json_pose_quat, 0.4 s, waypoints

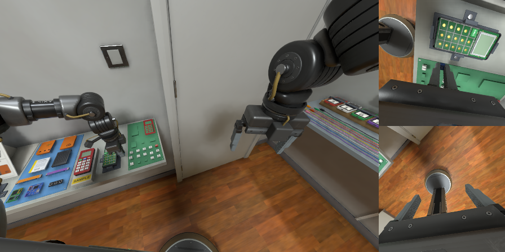R 353 -157 321, 0 0 -100, 0 -100 0, 110. L 475 373 57, 0 -1 -100, 91 41 0, 10. Camera 132 7 597, 72 5 -69, 7 -100 0
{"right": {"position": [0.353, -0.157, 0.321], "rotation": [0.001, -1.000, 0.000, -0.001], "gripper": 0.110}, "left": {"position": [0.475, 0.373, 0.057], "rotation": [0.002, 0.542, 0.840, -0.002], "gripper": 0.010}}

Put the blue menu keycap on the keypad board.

{"right": {"position": [0.353, -0.158, 0.320]}, "left": {"position": [0.488, 0.449, 0.062], "rotation": [0.000, 0.542, 0.840, 0.000], "gripper": 0.006}}
